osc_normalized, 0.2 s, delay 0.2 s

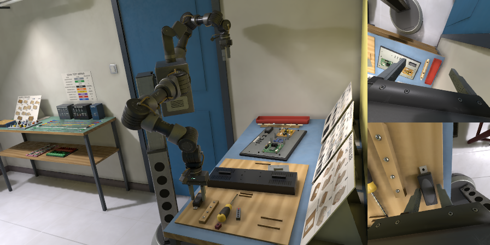R 67 -599 33, 0 0 -100, -91 42 0, 40. L 430 289 509, 0 0 -100, 44 90 0, 110. Base. Camera 25 -1750 738, 2 95 -30, 99 -7 -15

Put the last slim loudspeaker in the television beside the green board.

[0.004, 0.000, 0.001, 0.000, 0.000, 0.000, 0.64, 0.000, 0.000, 0.000, 0.000, 0.000, 0.000, -1.00, 0.000, 0.000, 0.000]
